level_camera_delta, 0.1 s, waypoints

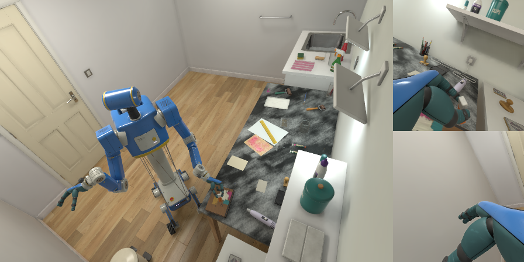R -882 945 488, -30 30 -91, -93 11 34, 96, tips 15 -12 123, 21 106 124, 4 106 125. L -69 1301 659, 12 44 -89, -99 0 -13, 8, tips 16 -31 124, 15 -63 125, 7 -45 63. Base. Camera 2217, -12 70 70, 99 17 0

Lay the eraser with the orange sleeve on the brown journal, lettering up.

R504498502500500500500 L502501501500499501492t500489497i502511497m500501500 B500500500
